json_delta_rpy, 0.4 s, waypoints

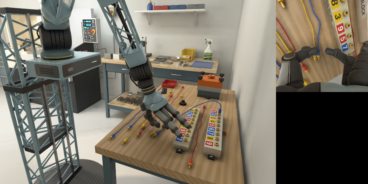R 626 -46 915, 32 9 -94, 84 -48 24, 17, tips 0 -21 158, 30 125 157, 0 19 160, -30 124 157. Base. Camera 775 -762 1350, -32 88 -35, 94 34 0

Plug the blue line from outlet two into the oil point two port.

{"arm": {"position": {"x": -1.0, "y": -1.0, "z": -20.1}, "rotation": {"roll": -0.1, "pitch": -0.5, "yaw": -10.3}, "thumb": {"thumb_x": 0.0, "thumb_y": 0.4, "thumb_z": -0.1}, "index": {"index_x": 0.0, "index_y": 0.5, "index_z": -0.1}, "middle": {"middle_x": 0.0, "middle_y": 0.7, "middle_z": -0.3}, "ring": {"ring_x": 0.0, "ring_y": -0.3, "ring_z": -0.2}}, "base": {"forward": 0.2, "left": 0.0, "turn_left": 0.0}}
